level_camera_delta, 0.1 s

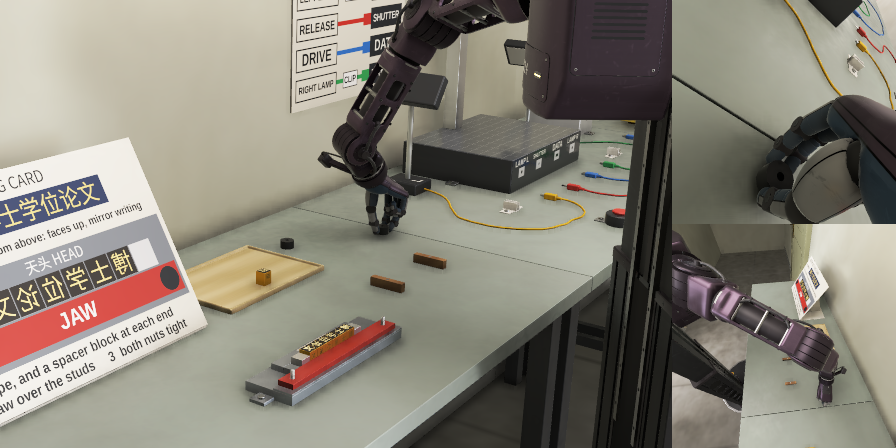R 103 630 1921, 0 100 0, 70 1 71, 16, tips 12 24 104, 20 53 105, 5 54 105, -8 33 52, -18 33 47. Base. Camera 1448, 1 31 95, 100 -3 0

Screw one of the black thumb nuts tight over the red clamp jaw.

R500480500500500500486t501511497i499494498m500494498r500500498l501500499 B500500500
